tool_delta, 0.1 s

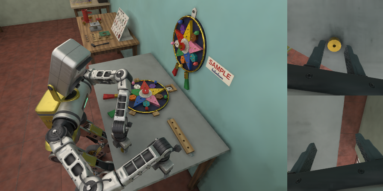R 73 801 313, 0 100 0, 62 0 -78, 80. L -121 871 455, 0 100 0, 72 0 -70, 40. Base. Camera 900, 0 70 71, 100 0 0

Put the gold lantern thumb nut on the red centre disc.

L500500511 B500500500
